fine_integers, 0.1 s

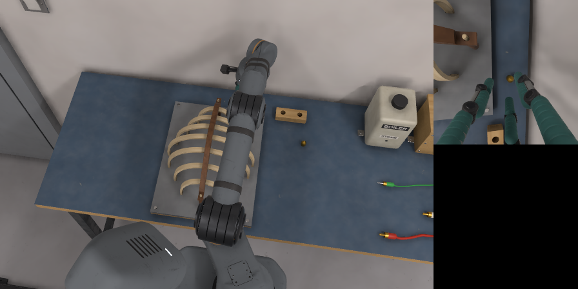R 759 80 83, 17 17 -97, 71 67 24, 43. Base. Camera -141 31 1400, 46 7 -88, 15 -99 0
75923,8005,8273,11987,27832,3373,4287,0,0,0

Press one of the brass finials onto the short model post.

77004,7993,6174,11385,27292,1853,4290,-3,-4,0
